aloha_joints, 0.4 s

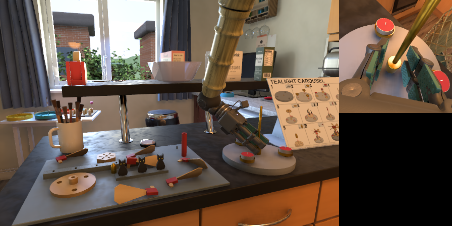R joints 126 26 -27 94 160 77 159, 456 -646 57, -81 9 -59, 10 99 1, 36. Torso joints 710. Base. Camera 390 101 311, 47 -86 -21, -88 -48 0
[2.205, 0.461, -0.466, 1.632, 2.797, 1.352, 2.784, 0.32, 0.710, 0.000, 0.000, 0.000]

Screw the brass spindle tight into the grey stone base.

[2.219, 0.330, -0.454, 1.789, 2.546, 1.130, 2.692, 0.32, 0.710, 0.000, 0.000, 0.000]
